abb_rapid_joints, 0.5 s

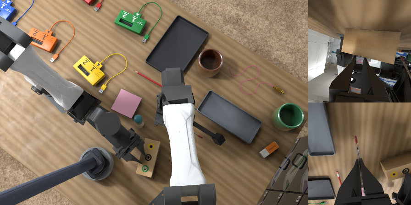R joints 49 7 105 70 92 -62, 270 -126 86, -1 -7 -100, -93 -36 3, 6. L joints 80 -5 149 -29 84 -3, 111 -89 66, 5 -91 -41, 100 6 -1, 20. Camera 107 -165 1002, 16 18 -97, 71 -70 -1
T_ROB_R: MoveAbsJ [49.3,7.3,105.5,70.3,92.2,-61.8], vmax, fine, tool0;
T_ROB_R: g_MoveTo 6.0;
T_ROB_L: MoveAbsJ [80.1,-5.5,148.7,-28.6,83.7,-2.5], vmax, fine, tool0;
T_ROB_L: g_MoveTo 19.7;

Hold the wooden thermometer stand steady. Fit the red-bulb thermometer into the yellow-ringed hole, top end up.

T_ROB_R: MoveAbsJ [45.3,-3.6,108.7,71.1,74.6,-67.9], vmax, fine, tool0;
T_ROB_R: g_MoveTo 2.5;
